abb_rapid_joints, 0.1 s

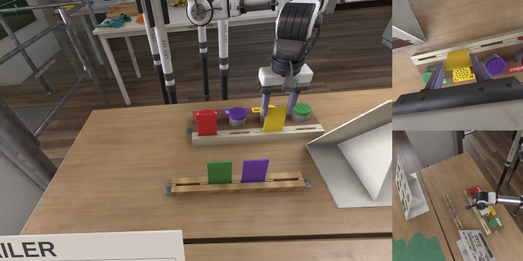R joints -50 95 85 103 83 95 150, 739 -11 107, -1 0 -100, -38 -92 0, 55. Torso joints 633. Base. Camera 1087 -356 478, -70 22 -68, 38 92 -9
MoveAbsJ [-50.3,95.5,84.5,102.6,83.2,94.5,149.6], vmax, fine, tool0;
g_MoveTo 54.9;
Set_torso [632.5];
Set_base [0.0,0.0,0.0];

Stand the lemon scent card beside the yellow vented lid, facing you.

MoveAbsJ [-50.3,95.1,84.9,102.7,83.7,94.1,149.6], vmax, fine, tool0;
g_MoveTo 39.9;
